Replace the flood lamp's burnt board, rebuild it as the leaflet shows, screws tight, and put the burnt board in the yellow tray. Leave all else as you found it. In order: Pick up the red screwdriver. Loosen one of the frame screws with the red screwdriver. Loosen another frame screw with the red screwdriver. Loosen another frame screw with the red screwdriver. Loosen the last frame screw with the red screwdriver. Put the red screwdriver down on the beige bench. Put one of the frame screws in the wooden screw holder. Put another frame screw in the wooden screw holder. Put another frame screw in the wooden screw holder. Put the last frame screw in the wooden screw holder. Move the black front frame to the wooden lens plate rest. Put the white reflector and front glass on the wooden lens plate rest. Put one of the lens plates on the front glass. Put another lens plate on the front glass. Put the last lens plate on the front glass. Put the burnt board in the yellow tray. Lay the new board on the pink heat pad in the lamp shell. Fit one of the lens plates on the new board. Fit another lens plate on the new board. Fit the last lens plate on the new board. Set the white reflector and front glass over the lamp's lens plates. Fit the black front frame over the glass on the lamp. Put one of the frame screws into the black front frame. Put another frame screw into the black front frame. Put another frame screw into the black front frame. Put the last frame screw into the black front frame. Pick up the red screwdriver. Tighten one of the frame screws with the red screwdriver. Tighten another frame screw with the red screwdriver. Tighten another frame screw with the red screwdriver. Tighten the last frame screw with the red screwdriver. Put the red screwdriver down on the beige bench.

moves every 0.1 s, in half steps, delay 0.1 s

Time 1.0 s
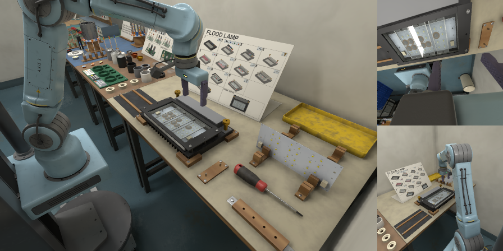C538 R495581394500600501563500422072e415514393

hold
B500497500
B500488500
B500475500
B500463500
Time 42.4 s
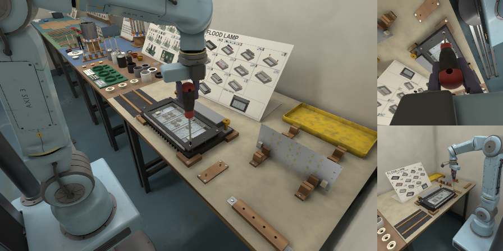C538 R500571372500600500402500481031e426506341

R506504485500600500500
R504508482501600498500
R501510492501554498500
R500506504500472500500
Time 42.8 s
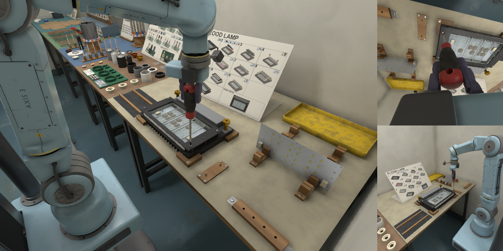C538 R501572368500600500417500555031e427506340

R499504515500416500500
R494504515500400500500
R492504516500396500500
R488504515500396500500
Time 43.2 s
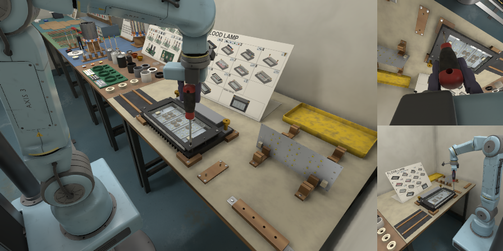C538 R501572370500600500401500515031e427506341

R487504512500396500500
R485504507500396500500
R485504505500398500500
R484504503500396500500
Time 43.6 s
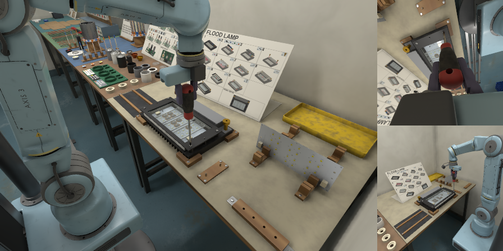C538 R498572372500600500419500441031e425506340

R484504498498396499500
R484504496498398499500
R486504493500402500500
R488504491498400499500
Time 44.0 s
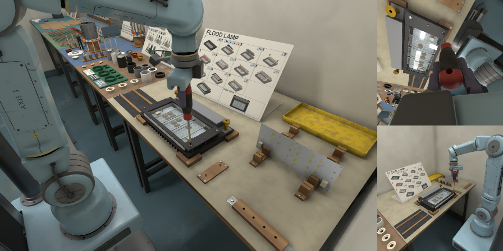C538 R495572372500600500481500402031e422506339

R490504488498400499500
R492504486500402500500
R495504485500404500500
R499504487499406497500
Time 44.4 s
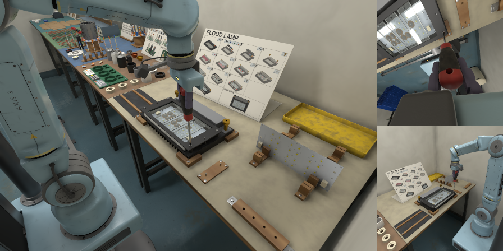C538 R492572370500600500552501415031e420506337

R501504485501404498500
R504504484500404500500
R507504488501406498500
R509504486501404498500
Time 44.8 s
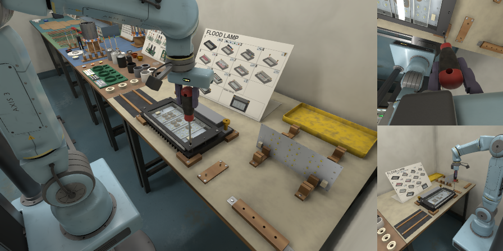C538 R492572366499600500595501469031e419506336

R510504489501404498500
R512504491501404498500
R514504492501404498500
R517504495500404500500
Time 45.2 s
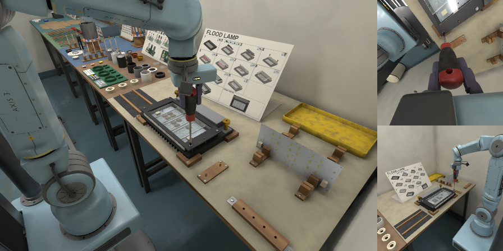C538 R494572364500600500592500538031e420506336

R515504499500410500500
R511504500501442498500
hold
R502504501
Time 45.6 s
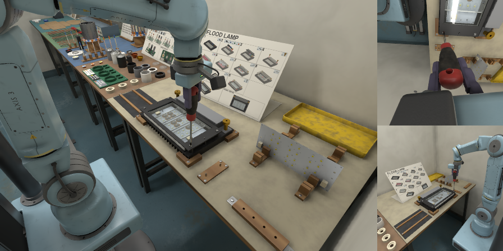C538 R497572363500600500556500583031e422506337

hold
hold
R495500502501538498500
R488494504501576498500
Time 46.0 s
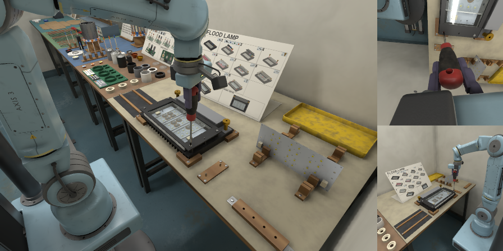C538 R497572363500600500558500581031e422506337

R485492505501590498500
R486494508501594498500
R486498508500592500500
R490500511500594500500
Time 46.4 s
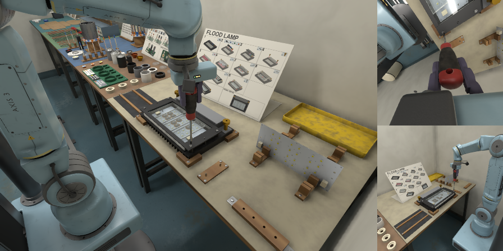C538 R494571364500600500597500526031e419506336

R491500514500594500500
R494500515500594500500
R497498514500592500500
R499500515500594500500
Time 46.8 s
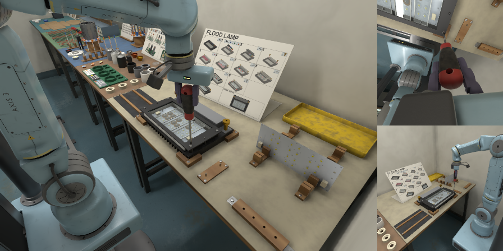C538 R492571367500600500590500456031e419506336

R501500515500592500500
R505500517500594500500
R508500514500592500500
R509500512500594500500
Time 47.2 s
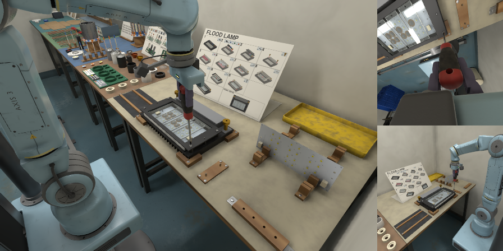C538 R493571370500600500540500408031e420506337

R511500510500598500500
R514500509500596500500
R515500506501596498500
R516500502501598498500
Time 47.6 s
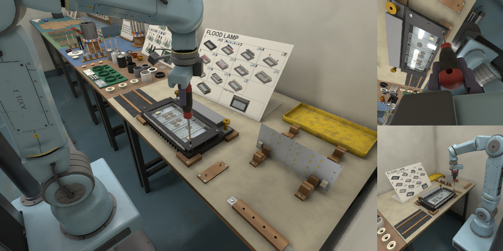C538 R495571373500600500469500405031e423506339

R517500500500602500500
R518500498502602501500
R515500493501602498500
R512498490500600500500
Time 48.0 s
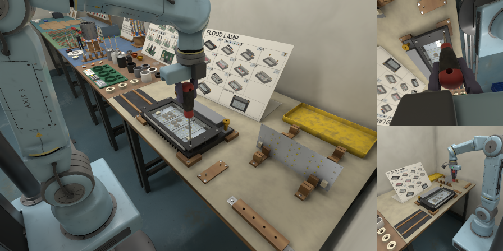C538 R499571372500600500411500454031e425506340

R510500489500598500500
R509500486501602498500
R506504485501602498500
R504510482502602501500
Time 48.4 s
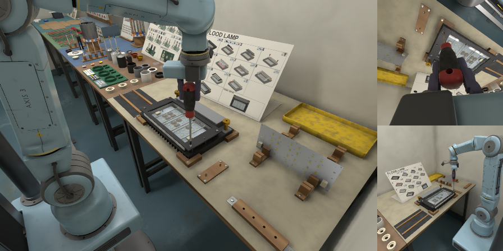C538 R501571370501600500404501529031e427506341

R502510490500554500500
R500506506500472500500
R497504514500418500500
R494504515500398500500
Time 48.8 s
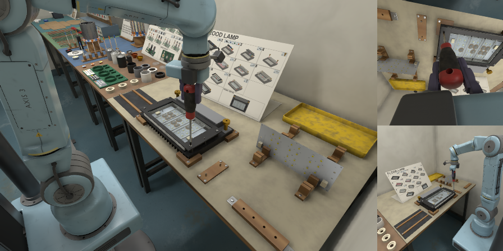C538 R501572369500600500409500542031e427506340

R492504516500396500500
R489504513500396500500
R487504512500396500500
R484504509498394499500
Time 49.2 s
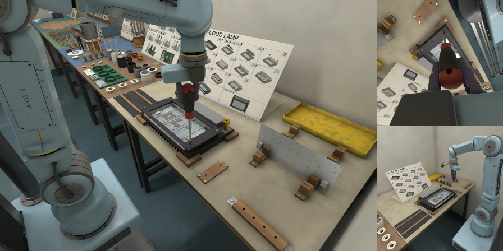C538 R499572372500600501405500468031e426506341

R485504507498394499500
R485504501500398500500
R485504499500400500500
R484504496498400499500
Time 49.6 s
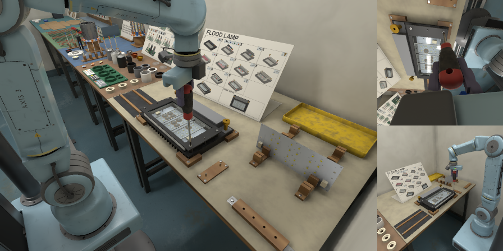C538 R496572373500600500455500411031e424506340

R486504493498400499500
R489504490500400500500
R490504488500400500500
R491504488499404497500
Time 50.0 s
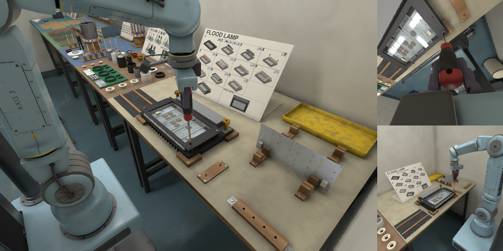C538 R493572371499600500528501404031e421506338

R494504487499404497500
R499504485500404500500
R502504484500404500500
R503504486501406498500
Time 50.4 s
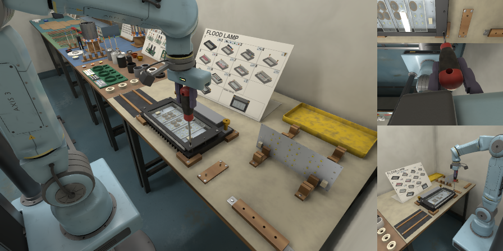C538 R492572368499600500583501445031e419506336

R505504487501404498500
R509504488500404500500
R512504490500404500500
R512504491501406498500
